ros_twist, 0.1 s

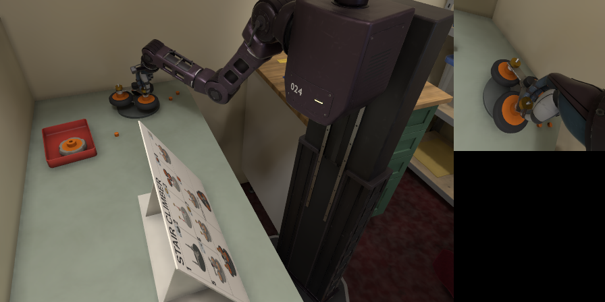R 197 -679 106, 1 1 -100, -1 -100 -1, 18, tips 10 24 104, 20 55 105, 5 55 105, -8 34 49, -18 34 44. Base. Camera 629 372 746, -47 -60 -65, -80 61 2

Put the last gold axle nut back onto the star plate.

twist: {linear: {x: 0.004, y: -0.002, z: -0.002}, angular: {x: -0.03, y: 0.00, z: -0.41}}
gripper: {position: 0.003}
thumb: {thumb_x: -0.019, thumb_y: -0.101, thumb_z: 0.030}
index: {index_x: 0.003, index_y: 0.057, index_z: 0.020}
middle: {middle_x: -0.001, middle_y: 0.048, middle_z: 0.023}
ring: {ring_x: 0.000, ring_y: -0.008, ring_z: 0.018}
little: {little_x: -0.003, little_y: -0.002, little_z: 0.019}
cmd_vel: {linear: {x: 0.000, y: 0.000}, angular: {z: 0.00}}
